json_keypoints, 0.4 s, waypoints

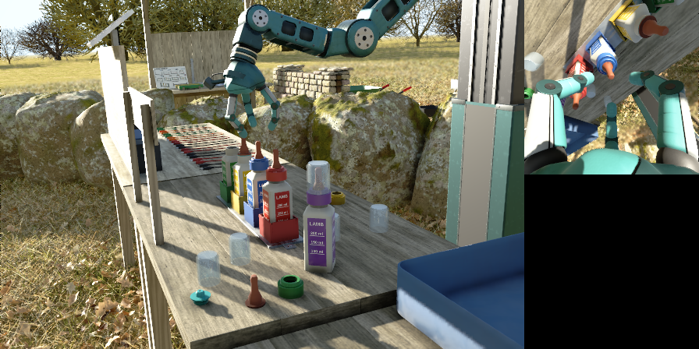R 612 -16 1054, -22 -8 -97, -92 -31 24, 61, tips 0 -39 152, 33 19 152, -34 20 153. Base. Camera 1016 1096 1250, -34 -90 -26, -93 36 -5
{"arm": {"points": [638.4, -6.2, 1170.6, 648.8, -3.5, 1044.4, 574.5, -28.9, 1063.6], "thumb": [0.0, -38.7, 152.2], "index": [33.2, 19.1, 152.0], "middle": [-34.0, 19.6, 152.9]}, "base": [0.0, 0.0, 0.000]}

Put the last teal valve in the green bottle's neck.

{"arm": {"points": [629.2, 53.3, 1194.1, 644.2, 63.1, 1068.6, 577.4, 17.5, 1084.0], "thumb": [0.0, -39.7, 152.3], "index": [33.6, 18.9, 151.9], "middle": [-33.5, 19.5, 152.8]}, "base": [-0.2, 0.0, 0.000]}
